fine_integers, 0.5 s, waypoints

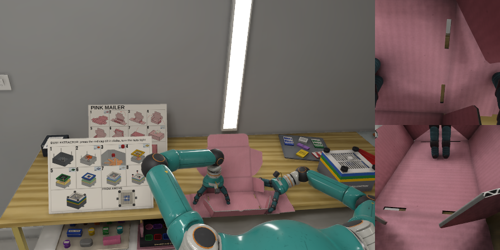R 550 -113 21, -11 91 -39, 99 12 -1, 126, tips 0 -102 126, 12 102 129, -12 102 129. L 542 99 16, 0 0 -100, 1 100 0, 126, tips 0 75 146, 12 -74 147, -12 -74 147. Base. Camera -447 344 944, 87 -11 -48, -11 -99 3
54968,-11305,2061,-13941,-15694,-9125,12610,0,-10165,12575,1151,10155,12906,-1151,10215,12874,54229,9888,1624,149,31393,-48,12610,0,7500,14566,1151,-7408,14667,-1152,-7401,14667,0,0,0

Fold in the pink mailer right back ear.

53422,-9934,1970,-15055,-14947,-9830,12610,0,-9775,12915,1151,10120,12947,-1151,9719,13119,54154,9975,523,138,31468,-13,11692,0,6327,15001,1152,-6905,14768,-1151,-6751,14932,5,0,0
